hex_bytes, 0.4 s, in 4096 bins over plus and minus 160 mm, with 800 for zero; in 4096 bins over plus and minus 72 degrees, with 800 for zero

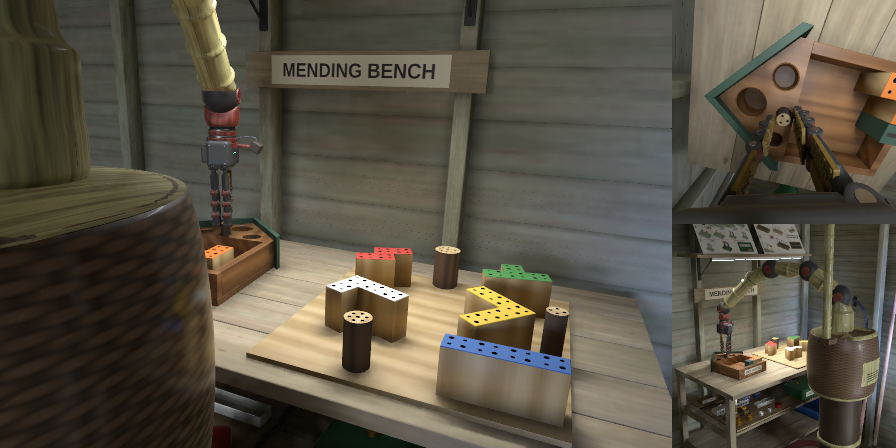R -255 288 1131, 0 100 -1, -8 -1 -100, 31. Base. Camera 1240, 1 26 97, 100 -3 0

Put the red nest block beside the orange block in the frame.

A428E365D8027F77F176F800800800
